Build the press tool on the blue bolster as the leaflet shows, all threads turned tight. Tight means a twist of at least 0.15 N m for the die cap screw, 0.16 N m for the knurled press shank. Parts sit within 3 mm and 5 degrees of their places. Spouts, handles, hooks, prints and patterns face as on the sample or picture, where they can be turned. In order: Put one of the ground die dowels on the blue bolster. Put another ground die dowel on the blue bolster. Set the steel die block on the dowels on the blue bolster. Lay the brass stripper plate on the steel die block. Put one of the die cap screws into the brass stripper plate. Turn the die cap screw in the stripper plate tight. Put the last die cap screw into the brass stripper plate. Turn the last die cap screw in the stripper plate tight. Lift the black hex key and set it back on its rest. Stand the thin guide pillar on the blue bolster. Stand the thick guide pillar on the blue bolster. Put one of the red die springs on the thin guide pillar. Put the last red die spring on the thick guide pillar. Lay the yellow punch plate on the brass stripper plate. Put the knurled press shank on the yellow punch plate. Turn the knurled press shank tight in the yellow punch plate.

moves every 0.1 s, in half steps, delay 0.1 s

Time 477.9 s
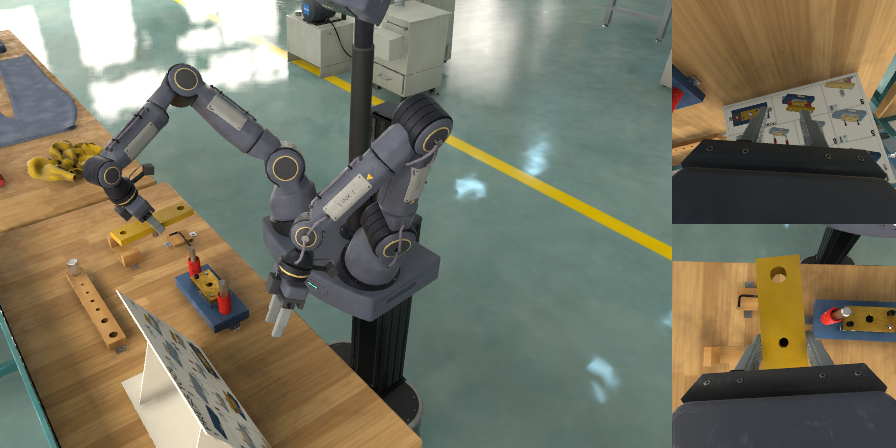C535 R384731570533589531568500426056e403648613 L471728474468591472533483407046e545621505

R539480474500538500500
R540480472500538498500
R538482472500536498500
R538482472500538500500
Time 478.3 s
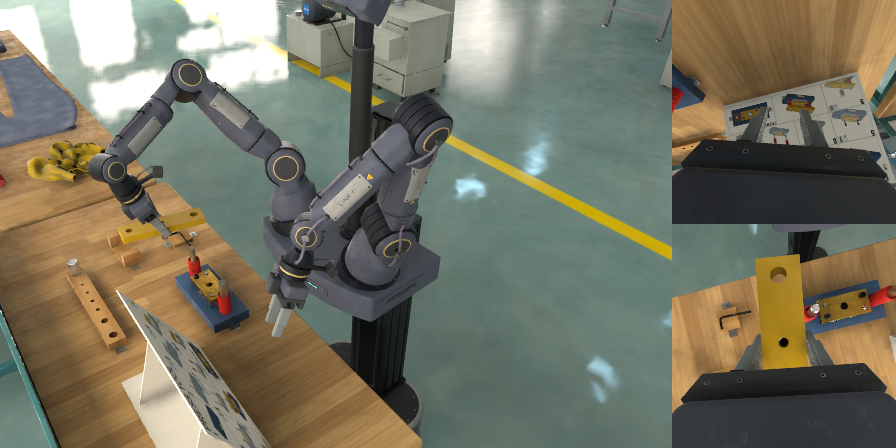C535 R392729564541589519544500410056e406645614 L471728474468591472533483407046e545621505

R539484474500538500500
R540484472500538500500
R538486472500536498500
R538486470500536498500
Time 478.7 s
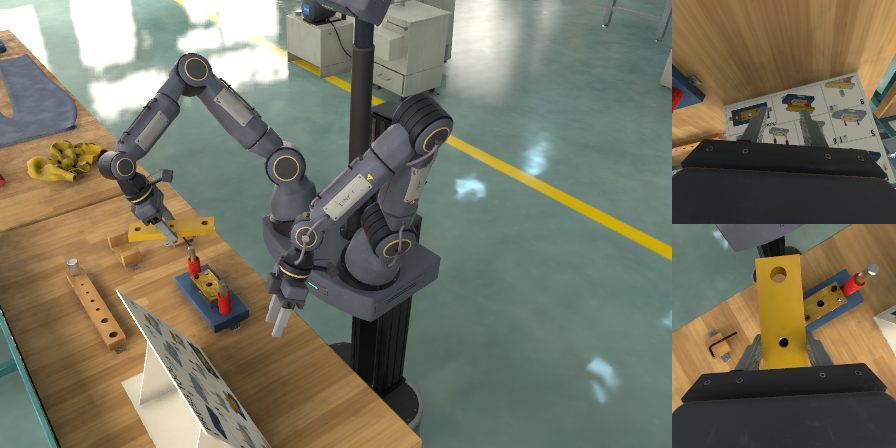C535 R400728558544590507517500401056e410642615 L471728474468591472533483407046e545621505

R538488472500538498500
R537488473500538500500
R537488474500538500500
R537488473500536500500
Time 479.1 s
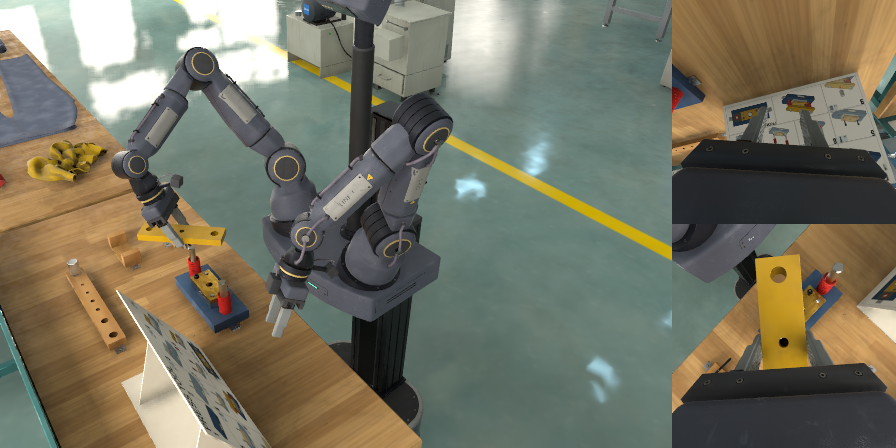C535 R408727552544589494488500401056e414638616 L471728474468591472533483407046e545621505

R538488472500536498500
R538488472500538498500
R535488475500538500500e518490506
R535490473500538500500e518490506
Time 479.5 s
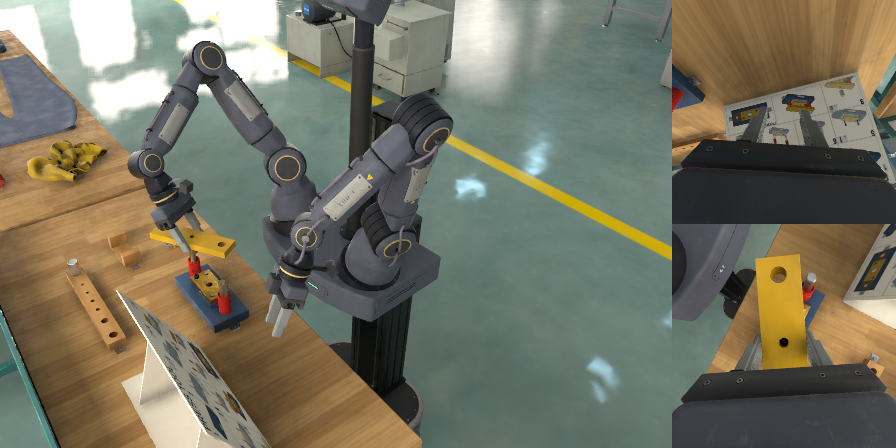C535 R416727546541589482461500408056e419634616 L471728474468591472533483407046e545621505

R533492475498536499500e519488502
R528498479498538499500e518488500
R519506485500538500500e516492498
R508516492500536500500e509498496
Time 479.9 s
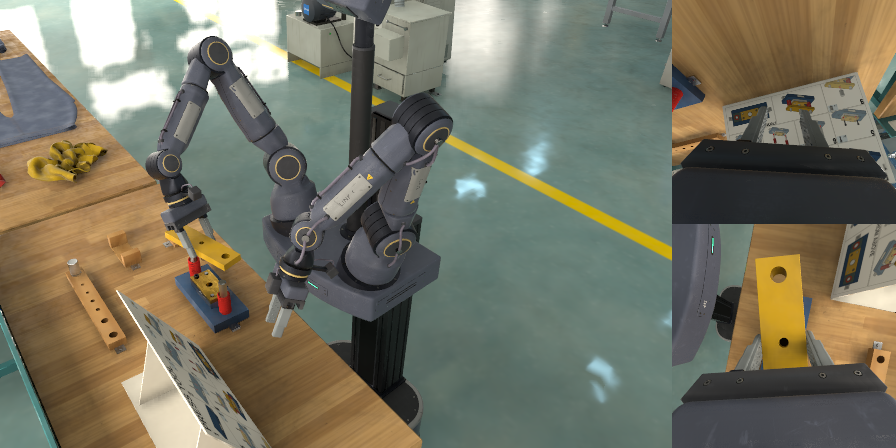C535 R422729540535589471437500423056e423631618 L471728474468591472533483407046e545621505

R501520498498530500500
R498516500498524500500
R499510502500516500500
R500506502500508500500
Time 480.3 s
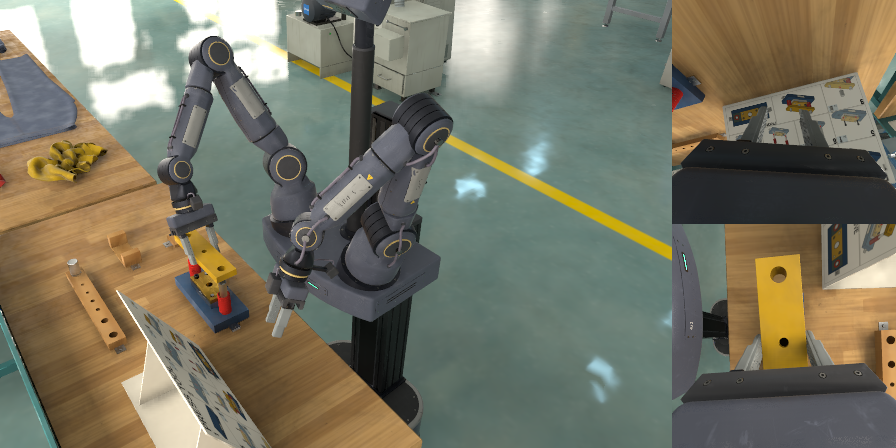C535 R422734539528589464422499438056e424631617 L471728474468591472533483407046e545621505

R500504502
R500498502
hold
hold
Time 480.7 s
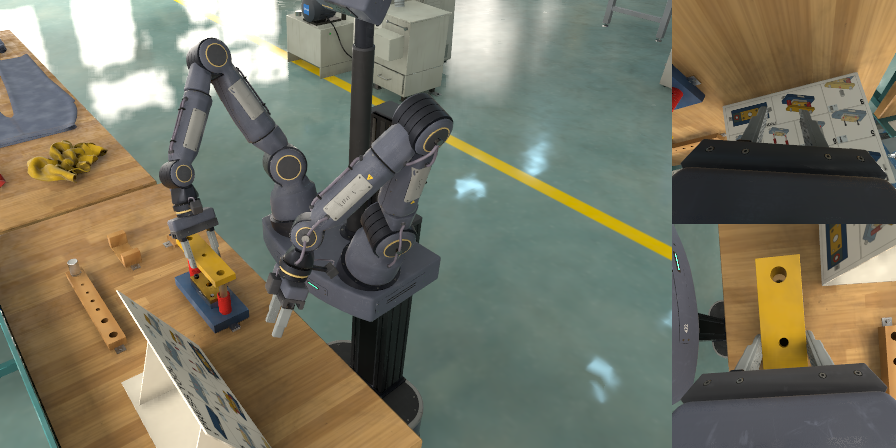C535 R422737539527589464421500439056e422632616 L471728474468591472533483407046e545621505

R503498503498502499500
R505508503497502497500
R505510503497500497500
R502506501
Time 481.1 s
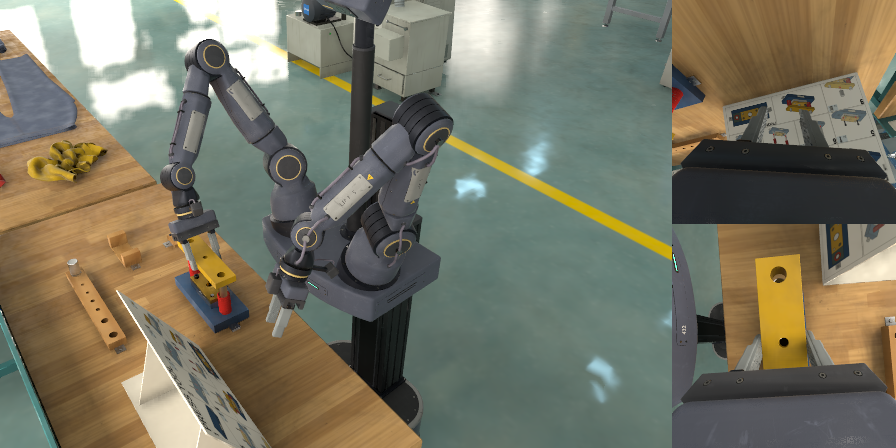C535 R423739539528589463420500440056e421632616 L471728474468591472533483407046e545621505

R501508504
R503514503
R502520501
R502518501
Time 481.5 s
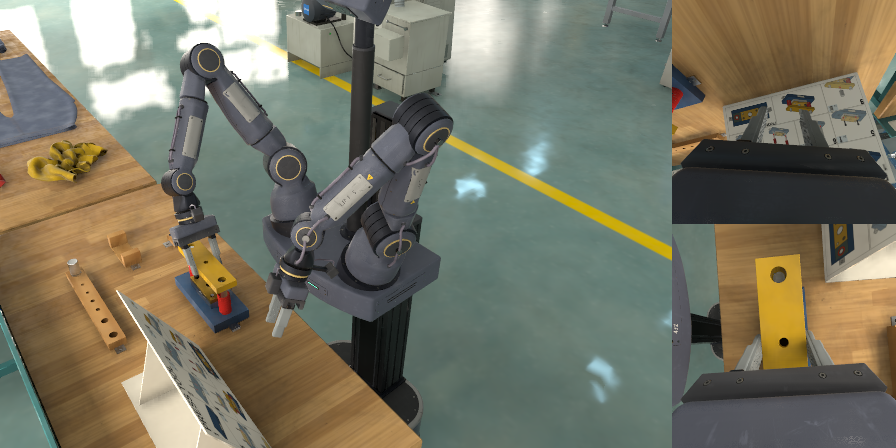C535 R423744540528588463420500439056e418634614 L471728474468591472533483407046e545621505

R502516501
R502512501
R502506501
R502502501
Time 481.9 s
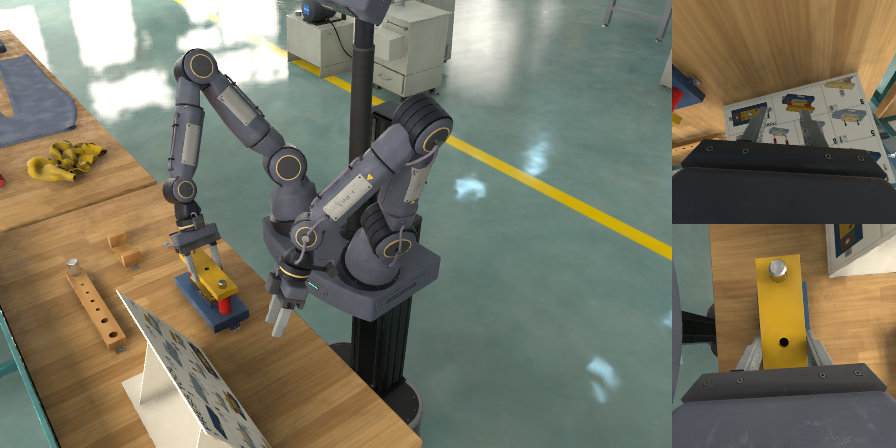C535 R423749540528589463420500439056e414637612 L471728474468591472533483407046e545621505

R502500501
R502498501
R502498501
hold
hold
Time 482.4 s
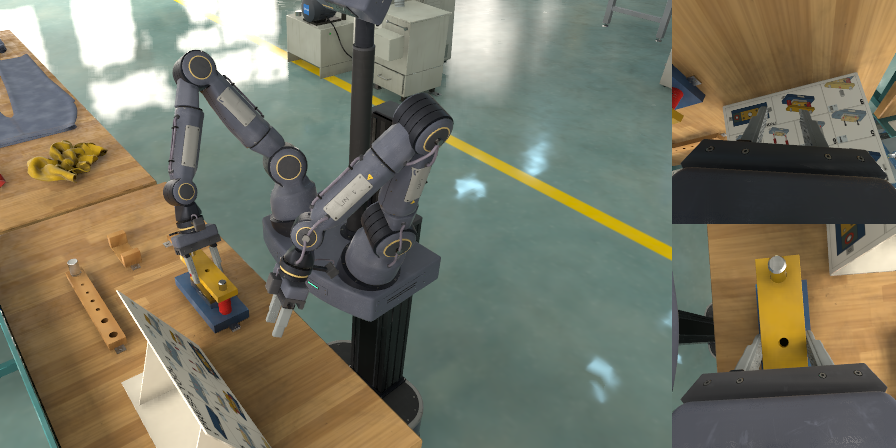C535 R423750540528589463420500440056e413638611 L471728474468591472533483407046e545621505

R502494501
R502500500500500500514
R502498500
hold
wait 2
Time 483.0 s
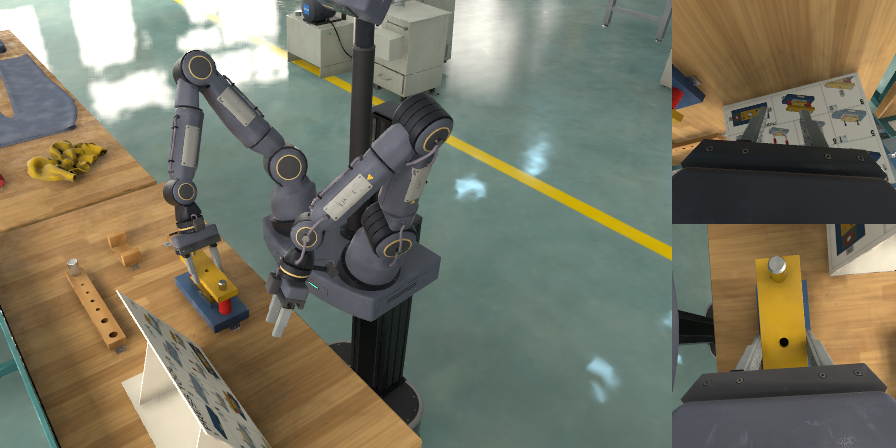C535 R423750540528589463420500440056e413638611 L471728474468591472533483407046e545621505

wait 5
R500500502
hold
hold
hold
R502474501
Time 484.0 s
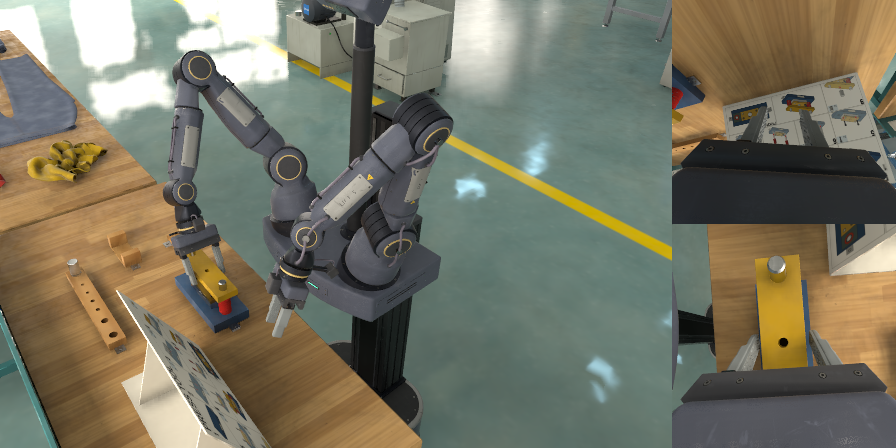C535 R423750540528589463420500440070e413638611 L471728474468591472533483407046e545621505

R500448502500498502500
R494426501501490506500
R483422498502480510475
R452450495505472511500e505498505
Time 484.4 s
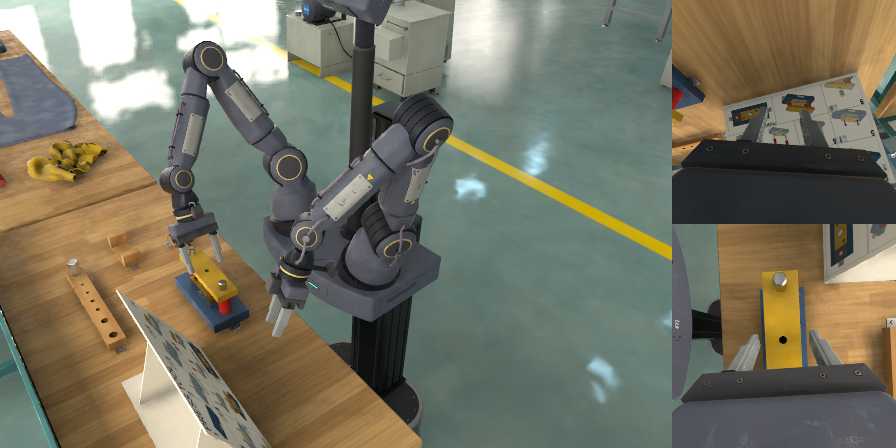C535 R422739540527590465423498436070e420633614 L471728474468591472533483407046e545621505

R415484496505468513500
R395508507505466513500
R392516520506466515500
R392518531506468515500
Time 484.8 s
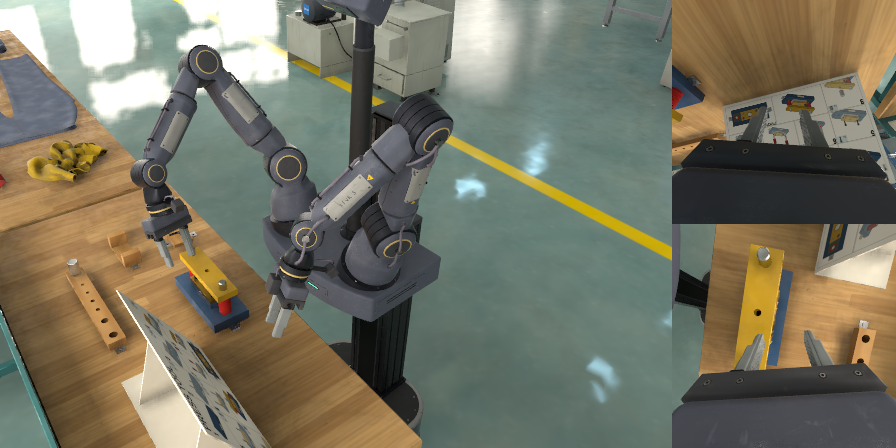C535 R404736540526593475441495420049e417635613 L471728474468591472533483407046e545621505

R394518530506468515500
R390518531506468515500
R394518528506468515500
R394518528506468515500e461544491
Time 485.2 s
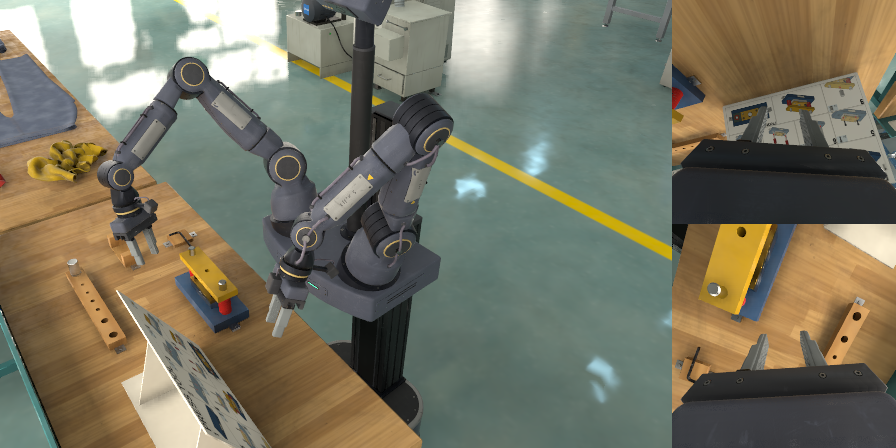C535 R381740546522596484462493408045e408643611 L471728474468591472533483407046e545621505

R394518528504468516500
R394518528504470516500
R392518529506468517500
R393516526506468517500
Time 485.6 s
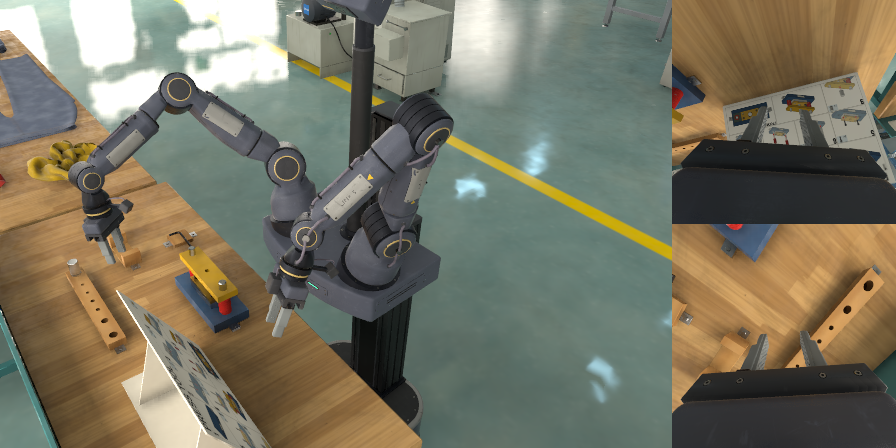C535 R361743551515598491482493402045e400652609 L471728474468590472533483407046e545621505

R395516526506468515500
R397516525505470513500
R409514522505474513500
R432510517503480512500
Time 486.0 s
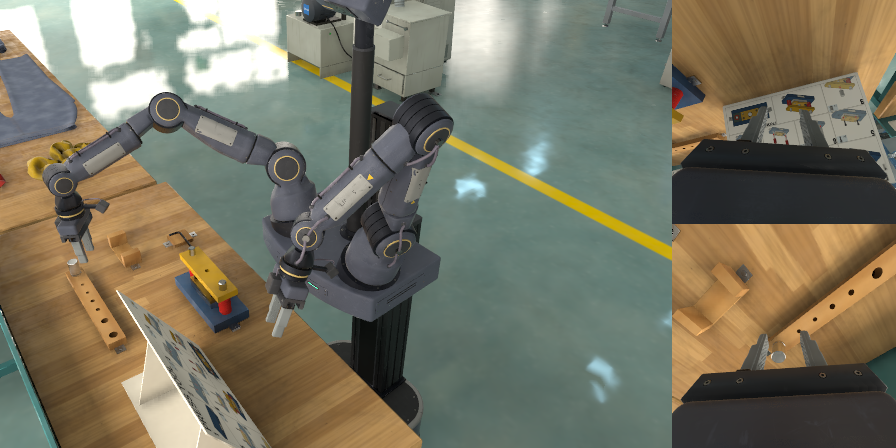C535 R336747558506600498508497400045e393663604 L471728474468591472533483407046e545621505

R453506511502484508500
R471502507501490506500
R481500505501494504500
hold
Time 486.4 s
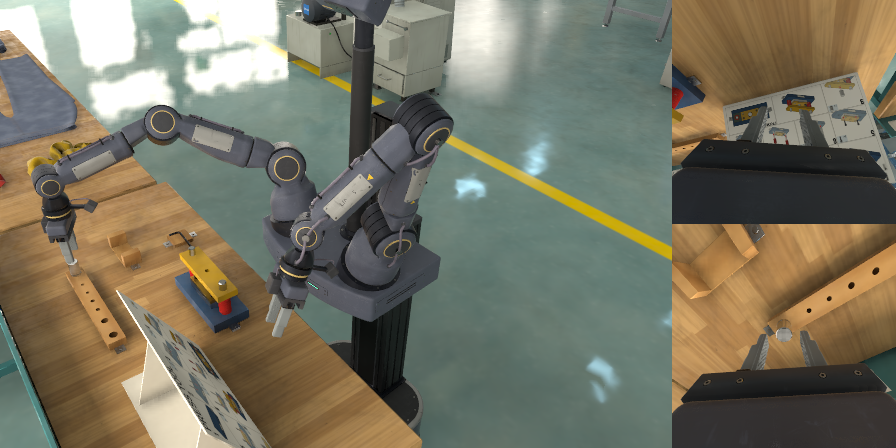C535 R326749560501600500518500402045e390671600 L471728474468591472533483407046e545621505

R500498500
hold
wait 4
R504496499
hold
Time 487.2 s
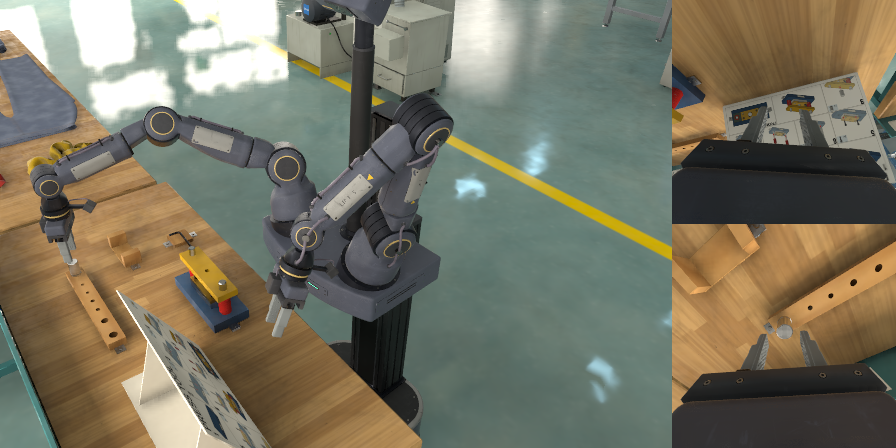C535 R325749560500600500519500402045e390671600 L471728474468591472533483407046e545621505

R502498500
hold
R502502500
R502514500
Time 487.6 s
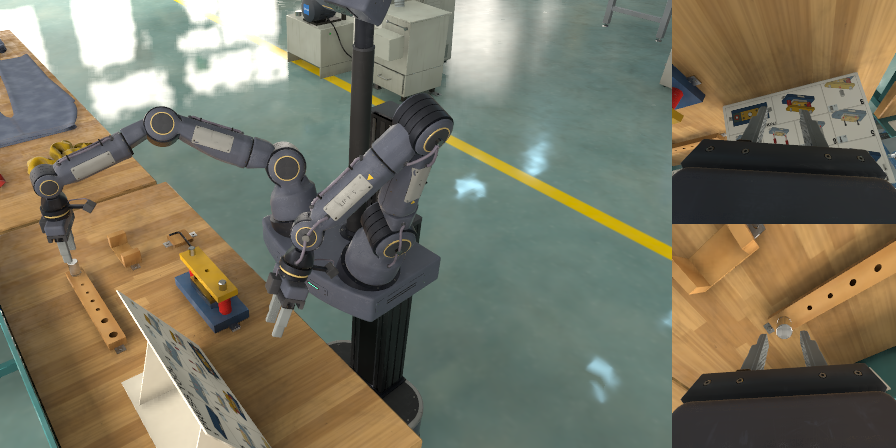C535 R325749560500600500519500402045e390671600 L471728474468591472533483407046e545621505

R502528500
R502538501
R502538501e491524504
R502534500
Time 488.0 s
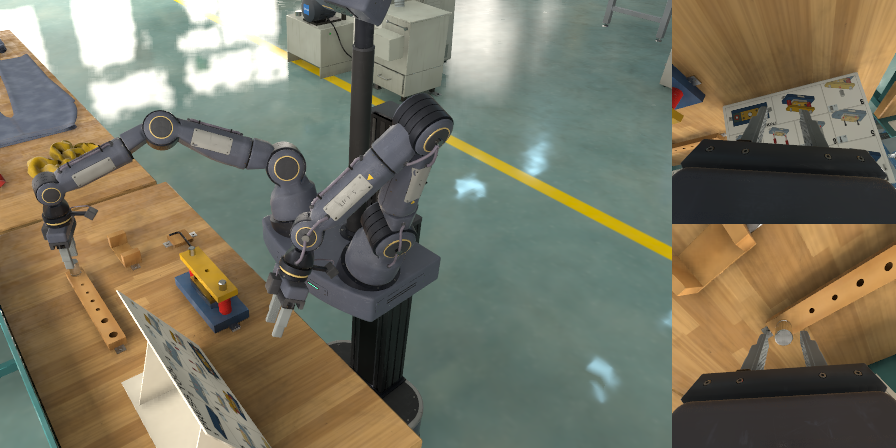C535 R325755560501600500519500402045e389674599 L471728474468591472533483407046e545621505

R502526500500500502500
R502516501
R502510501
hold
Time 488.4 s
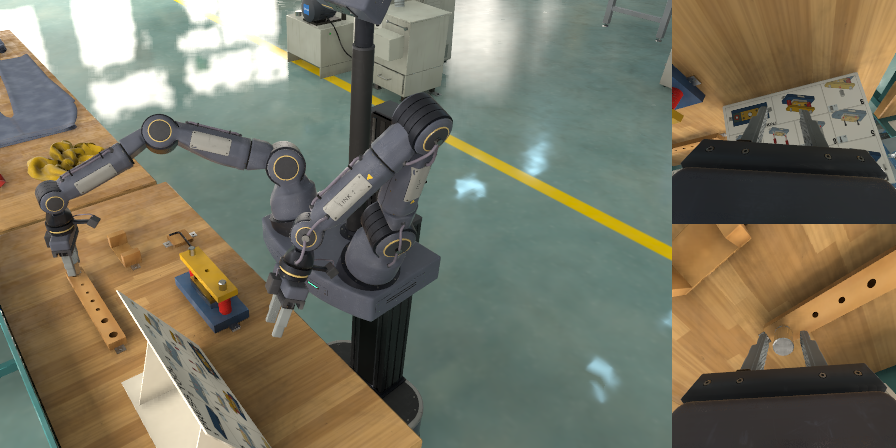C535 R325760560500600500519500402045e388677600 L471728474468591472533483407046e545621505

R502500500
hold
R502498500500500500460
R502498501500500500460
R502498501500500500460
hold
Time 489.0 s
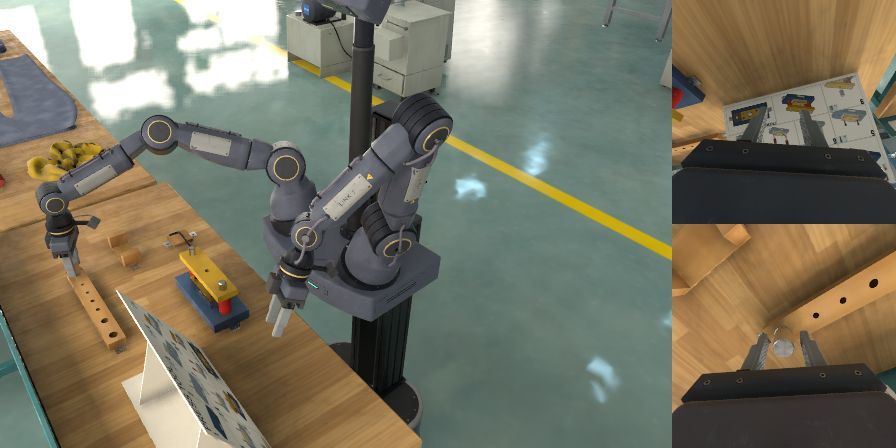C535 R325761560500600500519500402044e388678600 L471728474468591472533483407046e545621505

R502498500500500500463
R502498500
hold
hold
R502472500500496500500
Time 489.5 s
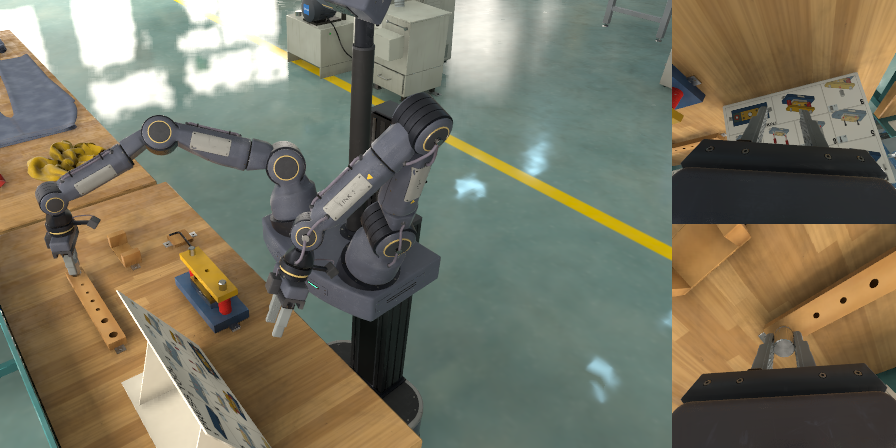C535 R325761560500600500519500402026e388678600 L471728474468591472533483407046e545621505

R508448498500490500500
R533432494498480500500
R565434488500470500500
R590444482500466500500
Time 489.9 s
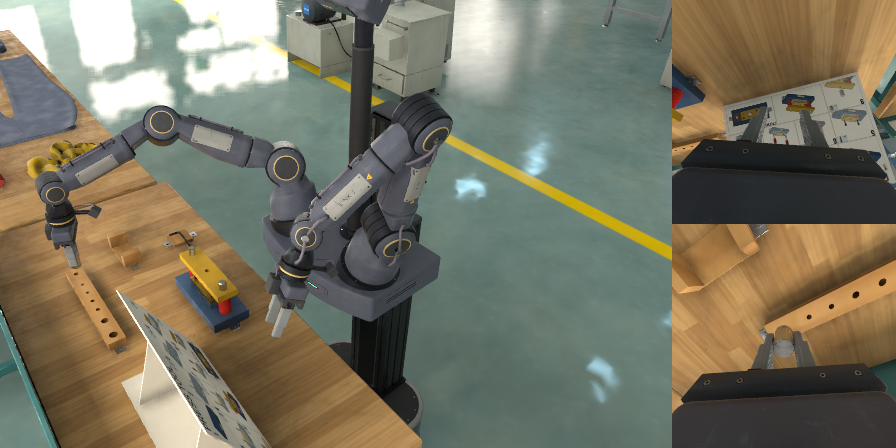C535 R329752559500600500529500404026e390671601 L471728474468591472533483407046e545621505

R605458476500464500500
R609466475500466500500
R611466475500466500500e536446522
R609468475500468500500
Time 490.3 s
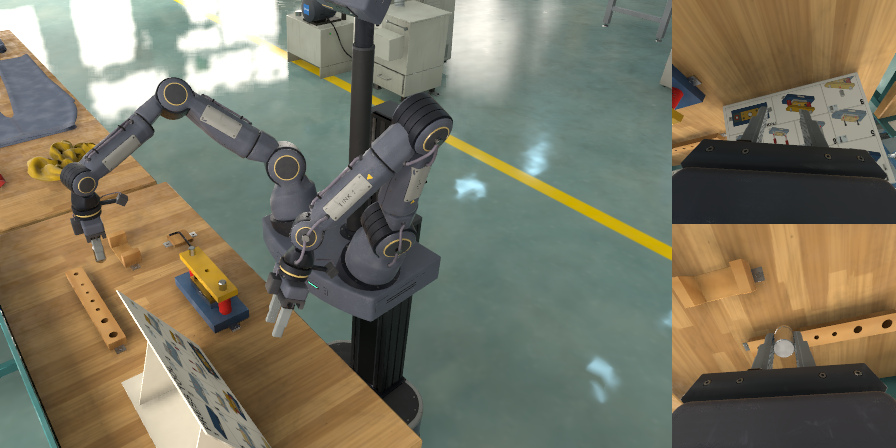C535 R348744554499600500550500413026e398655607 L471728474468591472533483407046e545621505

R611468475500466498500
R613464474500466498500
R611466475502466500500
R611466475500466500500
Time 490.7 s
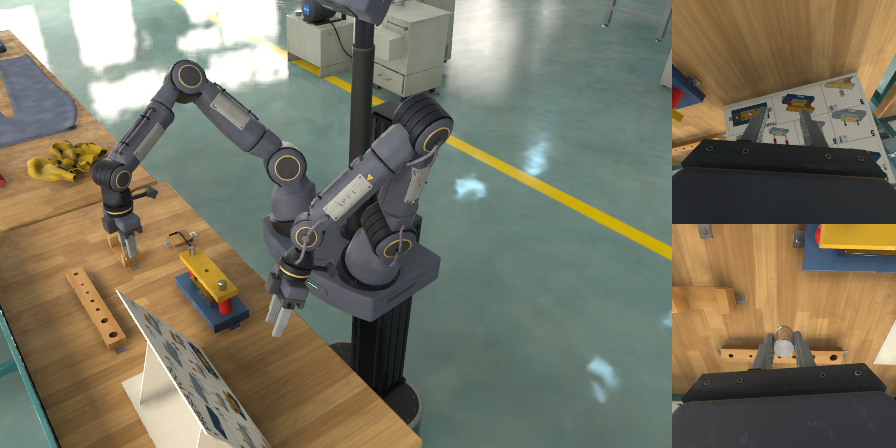C535 R374737549500600500571500430026e406645610 L471728474468591472533483407046e545621505

R611466475500466498500
R609466475500466498500
R611468475500466500500e526478498
R610470479500468500500
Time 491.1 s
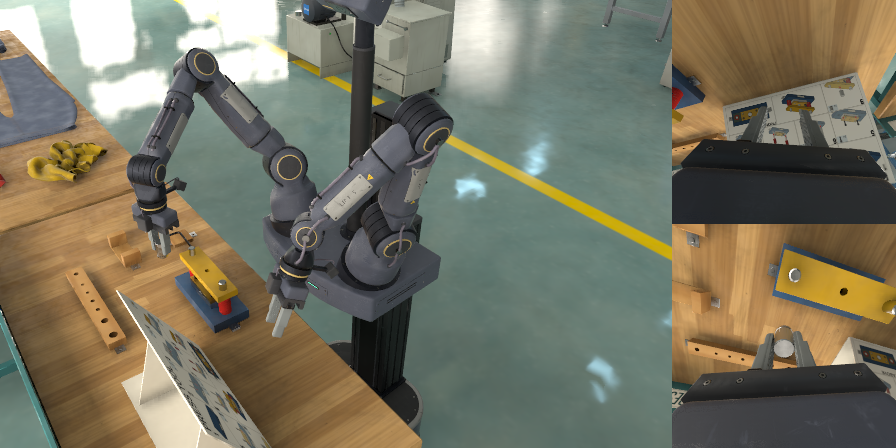C535 R397730543500600500587500450026e414637611 L471728474468591472533483407046e545621505

R609474484500468498500
R601492492500466498500
R581516503500468500500
R548532505500476500500
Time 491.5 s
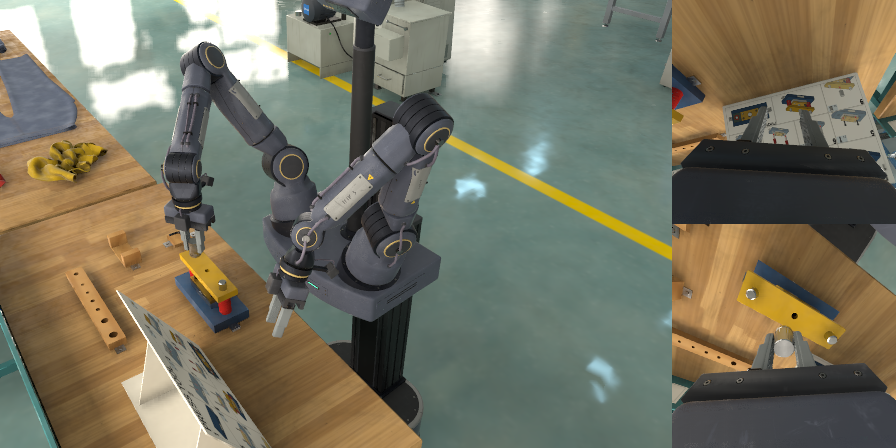C535 R416727540500600500595500469026e419633610 L471728474468591472533483407046e545621505

R517536502500484500500
R502530501
R500520502
R500508502500500500500
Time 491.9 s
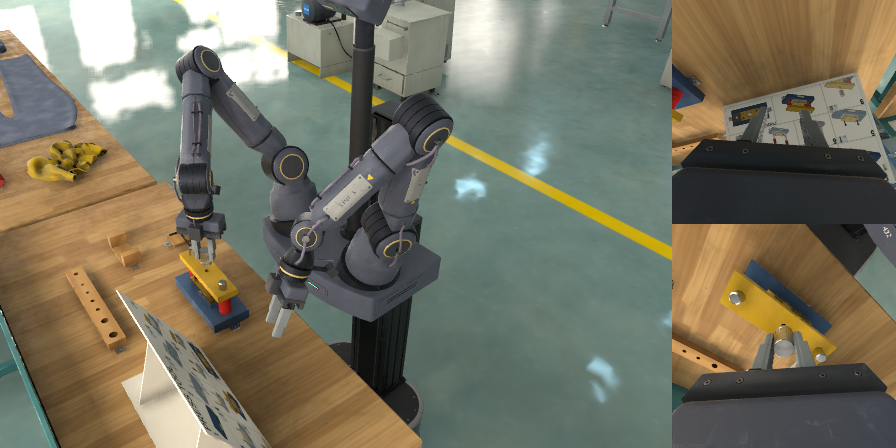C535 R422735541500600500598500482026e417634607 L471728474468591472533483407046e545621505

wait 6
R500498502
hold
hold
hold
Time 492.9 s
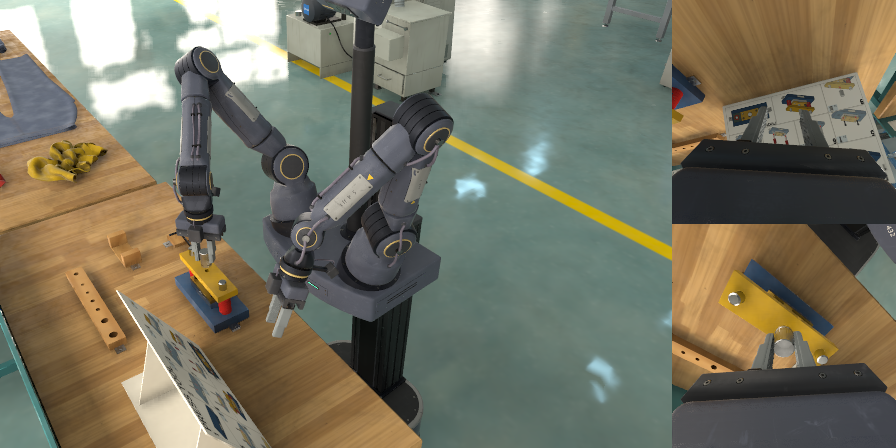C535 R422736541500600500598500482026e417635606 L471728474468591472533483407046e545621505

R500506502
R500512502
R500512502
R500508502
R500508502
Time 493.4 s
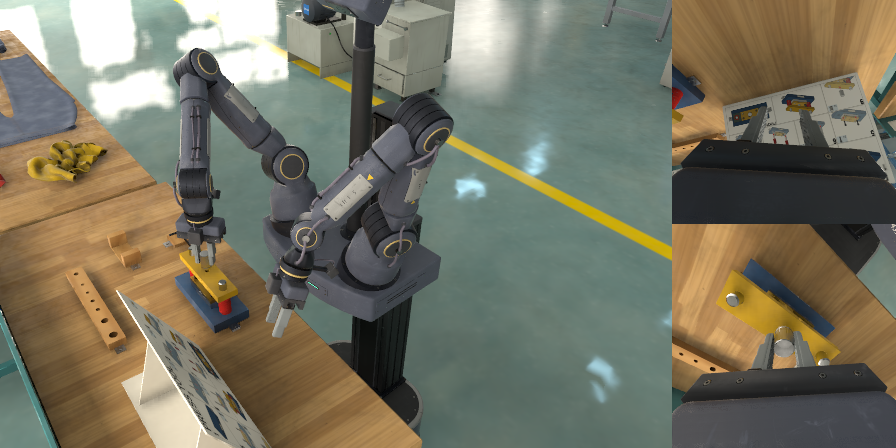C535 R422738541500600500598500482026e416636606 L471728474468591472533483407046e545621505

R502506501
hold
hold
R500504502498544500500e503498497
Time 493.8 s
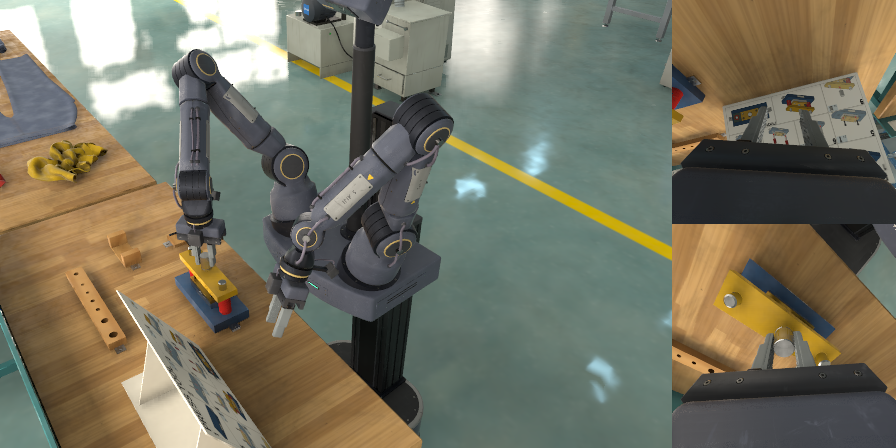C535 R422739541500600501598500482026e415636605 L471728474468591472533483407046e545621505

R500502502498588500500
R500502502499608502500
R500502502499612502500
R500502502499612502500
